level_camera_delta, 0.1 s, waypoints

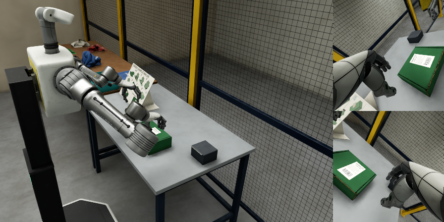R -53 839 1327, 13 98 12, 72 -17 67, 59, tips 12 13 134, 25 88 135, 7 89 135, -11 89 131. L -216 820 1665, 17 99 1, -98 17 -5, 59, tips 12 -13 134, 25 -88 136, 7 -89 135, -11 -89 132. Base. Camera 1063, 1 48 88, 100 -2 0

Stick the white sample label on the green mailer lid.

done
